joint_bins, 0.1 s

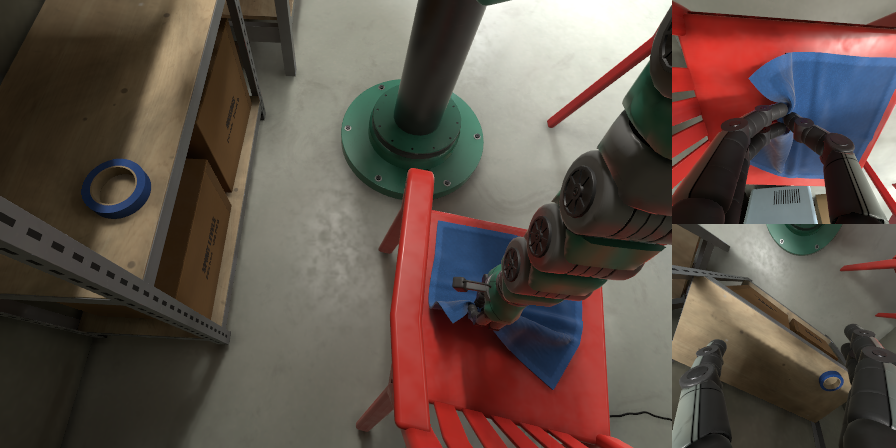R joints -21 9 -4 24 8 19 -88, 533 0 911, 0 0 -100, -30 95 0, 126, tips 0 -75 146, 12 74 147, -12 74 147. L joints 66 23 0 24 -2 5 -5, 269 713 535, -1 0 -100, -51 -86 1, 0, tips 0 9 146, 12 -4 148, -12 -5 147. Camera 567 764 1226, -13 -38 -91, -95 31 1

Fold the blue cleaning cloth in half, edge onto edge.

128 128 128 128 128 128 128 255 128 128 128 128 128 128 128 128 128 129 127 129 133 127 123 126 0 128 128 128 128 128 128 128 128 128
